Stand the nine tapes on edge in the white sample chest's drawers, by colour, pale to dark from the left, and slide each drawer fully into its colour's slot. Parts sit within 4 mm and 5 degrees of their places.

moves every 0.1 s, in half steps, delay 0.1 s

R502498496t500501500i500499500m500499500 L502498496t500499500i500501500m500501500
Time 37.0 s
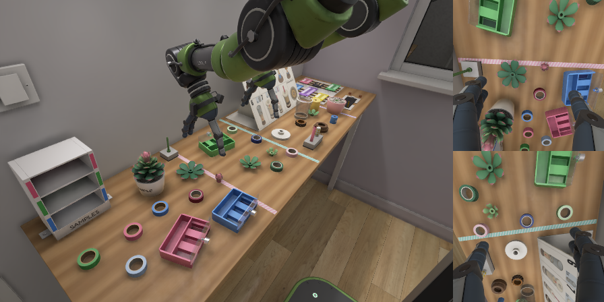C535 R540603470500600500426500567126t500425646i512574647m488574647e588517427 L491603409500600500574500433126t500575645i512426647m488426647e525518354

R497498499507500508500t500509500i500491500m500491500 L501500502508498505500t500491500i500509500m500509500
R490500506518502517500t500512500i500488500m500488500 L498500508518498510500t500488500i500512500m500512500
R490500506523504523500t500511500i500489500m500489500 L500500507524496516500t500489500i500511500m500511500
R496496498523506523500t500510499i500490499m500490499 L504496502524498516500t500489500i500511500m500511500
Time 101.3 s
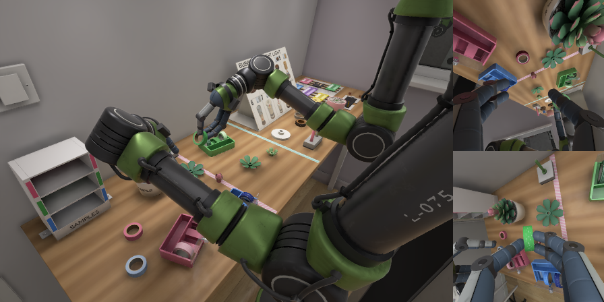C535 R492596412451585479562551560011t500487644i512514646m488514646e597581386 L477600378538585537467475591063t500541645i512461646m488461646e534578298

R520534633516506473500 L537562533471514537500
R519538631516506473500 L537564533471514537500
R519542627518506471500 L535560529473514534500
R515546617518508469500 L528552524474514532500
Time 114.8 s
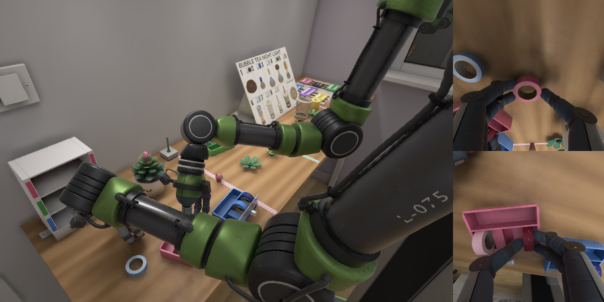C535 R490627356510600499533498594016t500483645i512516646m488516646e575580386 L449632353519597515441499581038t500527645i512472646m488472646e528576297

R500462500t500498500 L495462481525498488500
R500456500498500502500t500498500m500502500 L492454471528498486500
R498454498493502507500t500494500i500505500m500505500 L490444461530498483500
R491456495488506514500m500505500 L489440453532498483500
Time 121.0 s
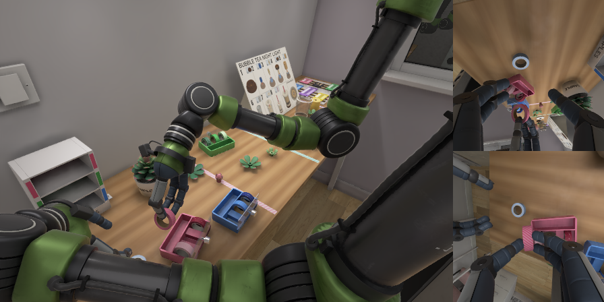C535 R477606344486595472536531588011t500486645i512513646m488513646e574579387 L452611328530587538439487578062t500541645i512462646m488461646e531578287

R546534513517488475500 L528534514464502519500
R525526506513492482500 L520524509472502514500
R514516502510494486500 L511514506479502511500
hold
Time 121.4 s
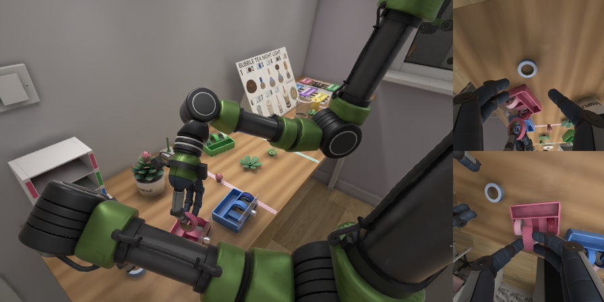C535 R486613347503598483533515593011t500486645i512513646m488513646e573579386 L457618330520596517441498581062t500541645i512462646m488461646e540580289

hold
hold
hold
hold
hold
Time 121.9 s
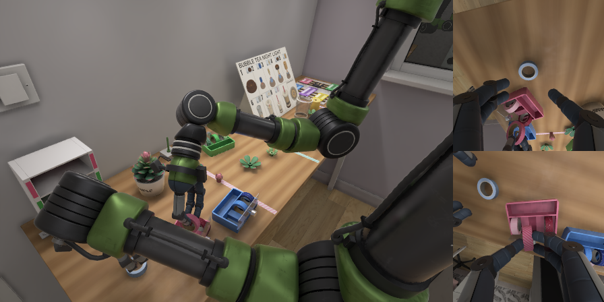C535 R486613347505599485532513594011t500486645i512513646m488513646e573579386 L457619331519597514442500581062t500541645i512462646m488461646e540580289

R500500500
hold
hold
R502500500
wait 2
R504516501498500500500 L502510498
R507532503 L502522498
R507544505 L501538496
R507544503498500502500 L502550498498500500500
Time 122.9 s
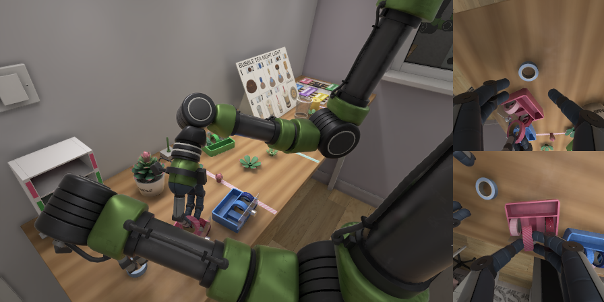C535 R487617347505599484532514594011t500486645i512513646m488513646e574579386 L457621330519597514442500581062t500541645i512462646m488461646e541580289

R505540505 L502554498
R505532507 L502550498
R506524511 L502540498
R505518509502500500500 L502532500t500496500i500504500m500504500
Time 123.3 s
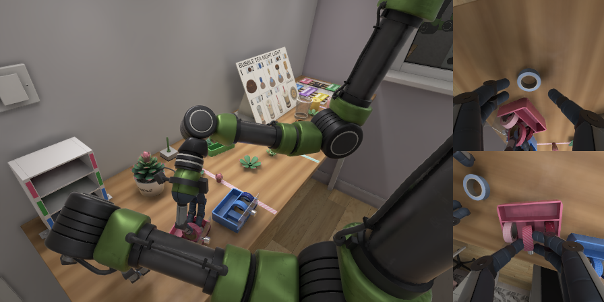C535 R487623348505598483532514594011t500486645i512513646m488513646e576580387 L457630330519597513442501581062t500541645i512462646m488461646e541580289

R502514502510500497500 L502526500t500488500i500512500m500512500
R499512492519500493500 L502520500m500512500
R498510486525500492500 L502512500t500498500i500501500m500501500
R498510486525500492500 Lt500494499i500504499m500504499
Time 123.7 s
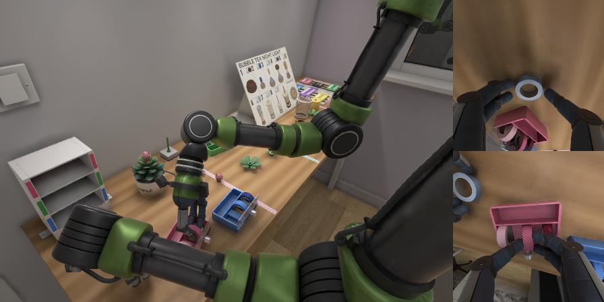C535 R488626348506599488532510594011t500486645i512513646m488513646e575580386 L457634330519597513442501581045t500532645i512470646m488469647e541580289

R499506490518500495500 Lt500499500i500501500m500501500
Lt500494499i500505499m500506499
Lt500492498i500508499m500508499
Lt500489497i500509498m500509498
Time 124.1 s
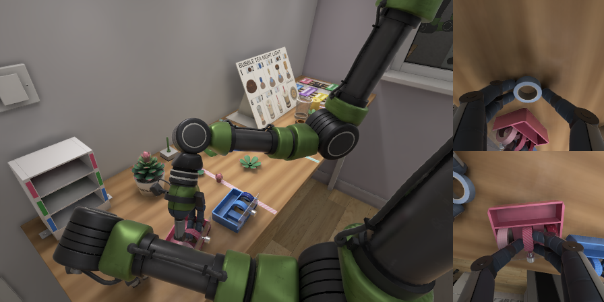C535 R487627347510600499532498595011t500486645i512513646m488513646e571579384 L457635330519597513442501581041t500529645i512471646m488471646e541580289

hold
Lt500489498i500509499m500509499
Lt500490498m500509498
hold
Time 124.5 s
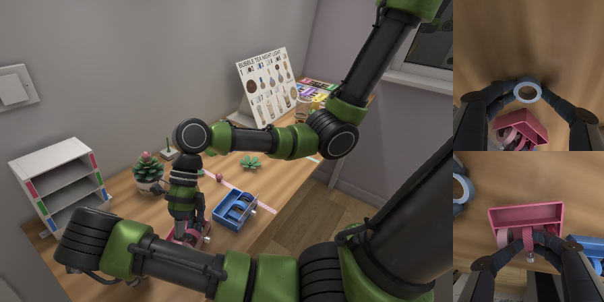C535 R487627347510600499532497595011t500486645i512513646m488513646e571579384 L457635330519597513442501581038t500528644i512473646m488473646e541580289

L500500500i500509498
hold
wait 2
Rt500505498i500496499m500496499 L502490500
Rt500499500i500499500m500499500 L502480500502500500500
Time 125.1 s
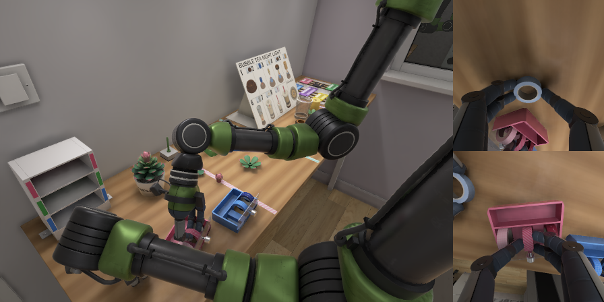C535 R487627347510600499532497595011t500486645i512513646m488513646e571579384 L457635330519597513442501581038t500528645i512473646m488473646e541580289

Rt500498500i500501500m500501500 L504474499508498497500
R502498500t500497500i500503500m500503500 L508472499515498492500
R502484500t500497500i500504500m500504500 L518468497522496487500
R502468500 L528460498530496483500
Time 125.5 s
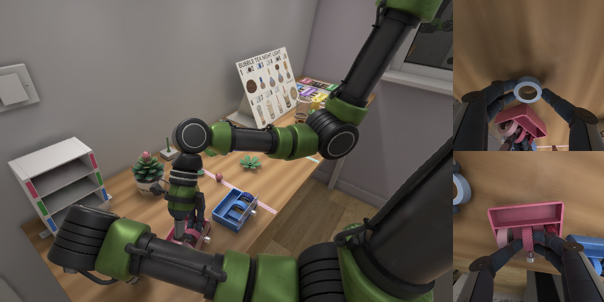C535 R487627347510600499532497595015t500483645i512515646m488515646e571579384 L457631330520597516441499581038t500528645i512473646m488473646e541580288

R502456500498502500500i500503500m500503500 L544452498534494481500
R504450499496502503500t500496500i500504500m500504500 L556446498535494479500
R508438501489504510500t500495500i500506500m500506500 L568442498535494479500
R516426500482506517500 L577442499537494478500
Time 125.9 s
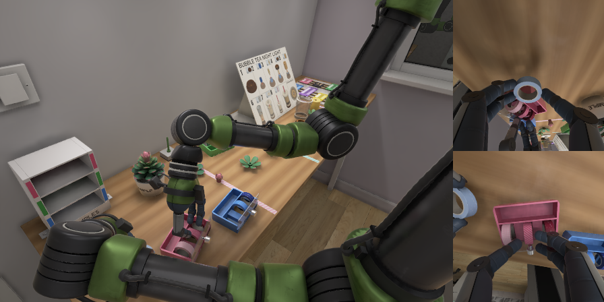C535 R487621346509600498533498594021t500480645i512519646m488519647e571579384 L464624330529589534438490578038t500528645i512473646m488473646e544581287

R526406498475510522500i500503500m500503500 L583442500537494478500
R538390494472512526500t500498500 L585444500537494478500
R549386493470512529500 L585446502535494479500
R555394490468512529500 L581452502537494476500
